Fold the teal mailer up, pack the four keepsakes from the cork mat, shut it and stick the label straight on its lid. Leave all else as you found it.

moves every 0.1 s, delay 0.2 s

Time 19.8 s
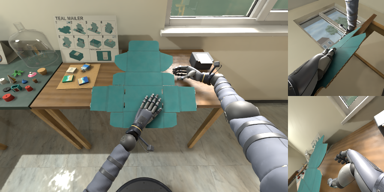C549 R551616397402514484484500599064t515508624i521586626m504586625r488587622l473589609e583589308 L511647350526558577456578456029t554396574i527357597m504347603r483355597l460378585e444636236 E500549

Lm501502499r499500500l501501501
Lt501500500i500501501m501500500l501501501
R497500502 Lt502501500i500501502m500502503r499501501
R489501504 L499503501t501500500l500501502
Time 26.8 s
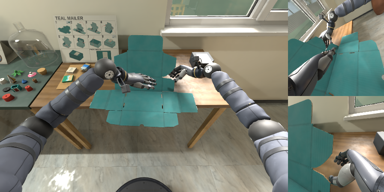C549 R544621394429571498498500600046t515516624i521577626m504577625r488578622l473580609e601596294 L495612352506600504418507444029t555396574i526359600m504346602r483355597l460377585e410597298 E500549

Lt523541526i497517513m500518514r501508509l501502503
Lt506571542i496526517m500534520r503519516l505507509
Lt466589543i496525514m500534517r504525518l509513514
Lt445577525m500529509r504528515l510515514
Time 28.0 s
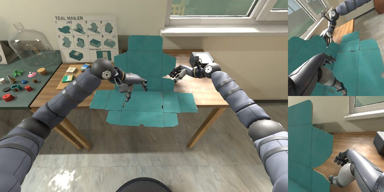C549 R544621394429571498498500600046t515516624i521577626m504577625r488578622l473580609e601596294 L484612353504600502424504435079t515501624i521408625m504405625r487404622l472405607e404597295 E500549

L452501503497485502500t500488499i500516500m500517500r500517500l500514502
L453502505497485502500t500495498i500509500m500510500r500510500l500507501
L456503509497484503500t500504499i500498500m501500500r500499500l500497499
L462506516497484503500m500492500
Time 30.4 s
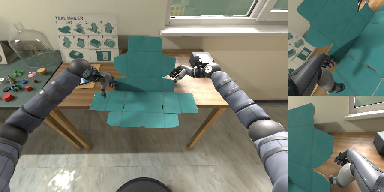C549 R544621394429571498498500600046t515516624i521577626m504577625r488578622l473580609e601596294 L458618363496600495455494411066t515494625i521413625m504413625r487414622l472414609e396594290 E500549

L532497492504530500500t500497500i500505500m500505500
L533500495504530500500t500494500m500501500
L534501497504529500500t501481497i500509499m500504499
L534501498504529500500t500500499i500501500m500501500
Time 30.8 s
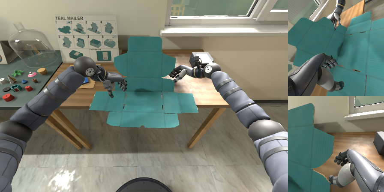C549 R544621394429571498498500600046t515516624i521577626m504577625r488578622l473580609e601596294 L473616358495600504418498443052t515486625i521420625m504418625r487419622l472418609e400594294 E500549

L533504498503530500500t500504500m500502500
L532507499503529500500t499509501
L531513500503525499500
L528517501503520499500i500499500
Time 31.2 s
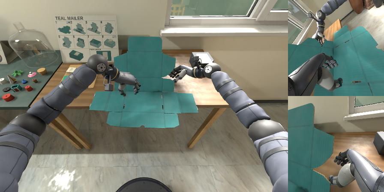C549 R544621394429571498498500600046t515516624i521577626m504577625r488578622l473580609e601596294 L486617358497599510402499478048t515484624i521422625m504420625r487419622l472418609e410593301 E500549

L522520501502513500500
L515520501502506500500
L507519500501502500500
L502514500
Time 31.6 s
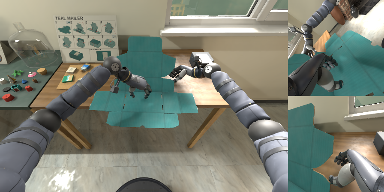C549 R544621394429571498498500600046t515516624i521577626m504577625r488578622l473580609e601596293 L497624358500599513400500504050t515486624i521421625m504421625r487419622l472418609e419596303 E500549

hold
L498509500
hold
Li501497501
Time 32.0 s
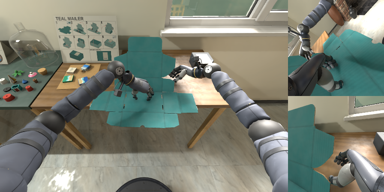C549 R544621394429571499498500600046t515516624i521577626m504577625r488578622l473580609e601596294 L499627359502599515400501505049t515486624i521423625m504421625r487419622l472418609e419597304 E500549

Rt500497500i500503500m500503500r500503500l500503500
R500501496500502497500t500495501i500504500m500505500r500504500l500504500e508497497 Li501496501
R500501490500504495500i500504500m500504500e514496492
R500501483500504495500t500496500e517498487
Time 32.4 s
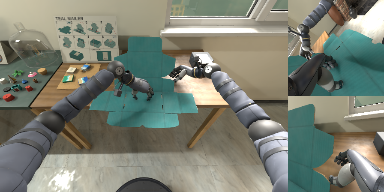C549 R544621393430572499499500600050t515514624i521579626m504579625r488581622l473583609e603595293 L499627359502599514400501505049t515486624i521423625m504421625r487419622l472418609e419597303 E500549

R499502479500503496500 Lt501500501i501495501
R496502474500502501500
R491500471500501507500
R486499476500500515500
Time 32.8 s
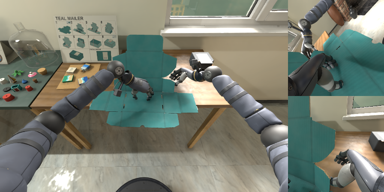C549 R543621382432574503504499600055t514512624i521581626m504581625r488582622l473584609e610596287 L499627359502599514400501505048t515485625i521422626m504421625r487419622l472418609e419597304 E500549

R482497486500499521500 Li500494500
R479496496500499524500
R477496504501500524500t502503500i500497500m500496500r500497500l500497500
R476497505500501517500t502506500i500495500m500495500r500495500l500496500
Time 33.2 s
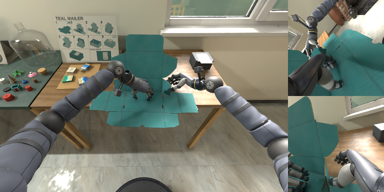C549 R535619377416554503503500600055t513511624i521581626m504581625r488582622l473584609e610602279 L499627359502599515400501505048t515485625i521422625m504421625r487419622l472418609e419597304 E500549

R477498502500500510500t502509500i500492500m500492500r500492500l500493500 Lt501501499
R480499499t501512500i500499500m500488500r500488500l500489500 Li501494500
R484500497t501511500i500502500m500488500r500488500l500489500 Lt501502499i501493501
R489500497500500500500t501510500m500487500r500488500l500489500 Lt501501500
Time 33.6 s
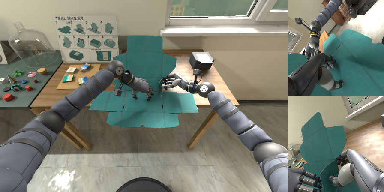C549 R526617377407538503504500600040t514519624i521575626m504573626r488574622l473576609e604608280 L499627359502599515400501505049t515485624i521422625m504421625r487419622l472418609e419597304 E500549

R493501498t501502500i500496500m500496500r500497500l500497500
R496501499t501503499i500492499m500501499r500501500
R498501499t501507498i500488498m500499498r500501500l500499500
R498501499t501509498i500493499m500497498r500497500l500497500 Lt500500501i501492501
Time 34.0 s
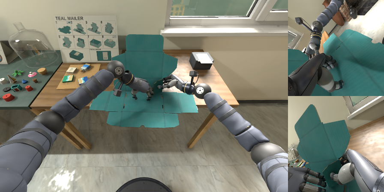C549 R523617376407537503504500600029t514525624i521574625m504564626r488565622l472568609e604608280 L499627359502599514400502505050t515486624i521422625m504421625r487419622l472418609e419597303 E500549

R498501499t501509498
R499501499t501508498i500497500m500496499l500498500
R499501499t500507498i500496499m500496499 Lt499501500
R498501499t500506499i500495499m500495499r500499500l500498500
